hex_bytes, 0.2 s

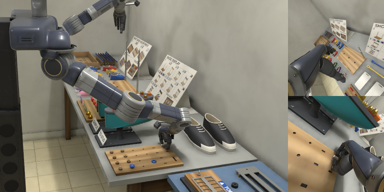R 136 755 1437, -2 100 6, -35 -6 94, 9, tips 18 30 107, 18 64 108, 7 44 74, -10 40 66, -21 39 60. L -115 324 2089, 0 100 0, -1 0 -100, 96, tips 15 12 123, 21 -106 124, 4 -106 125, -13 -107 122, -28 -104 102. Base. Camera 753, 2 33 94, 100 -6 0

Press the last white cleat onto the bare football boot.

800800800800800800FAA8008447FF80C7C080A800800800800800800800800800800800800800800800000800800800800800800800800800800800800800800800800800800
